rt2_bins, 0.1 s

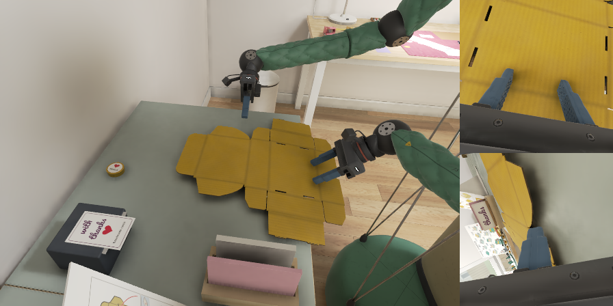R 693 -220 800, -1 85 -52, 1 -52 -85, 0. L 464 -16 765, 74 1 -67, 1 -100 0, 64. Base. Camera 637 595 1328, 10 -75 -65, -99 -14 2

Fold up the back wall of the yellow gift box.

0 129 131 128 142 128 128 255 128 128 126 128 128 128 106 128 128 128
